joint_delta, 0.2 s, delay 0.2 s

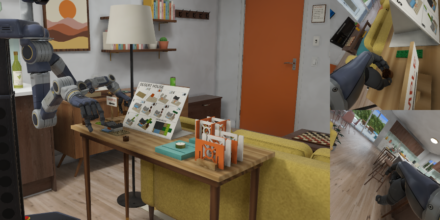R joints 43 6 22 117 5 -59 -7, 303 -597 212, 23 -39 -89, 45 -77 45, 46, tips 15 5 123, 15 89 124, 6 43 74, -10 40 66, -21 39 59. L joints 11 41 40 59 11 -80 -66, 569 379 54, -3 -6 -100, -93 36 0, 24, tips 15 -26 125, 24 -66 126, 6 -65 126, -10 -40 60, -21 -40 55. Torso joints 630. Base. Camera 210 -1856 523, 27 94 -20, 96 -27 0

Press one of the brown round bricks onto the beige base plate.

R500500500500500500500501t500500500i499500500m500500500r500500500l500500500 L500503498505499492504485t501482495i499507498m500510496r500499497l500499497 B500500500
